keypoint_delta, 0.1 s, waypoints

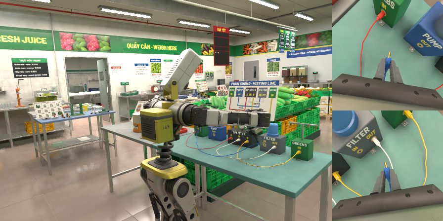R 580 447 1379, 41 91 8, 20 0 -98, 14. L 244 447 1787, 15 91 38, 93 0 -38, 14. Base. Camera 552, -1 15 99, 100 5 0

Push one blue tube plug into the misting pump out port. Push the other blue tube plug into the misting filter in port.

R509509522496500502497500531 L530509499500500494529500490 B500500500
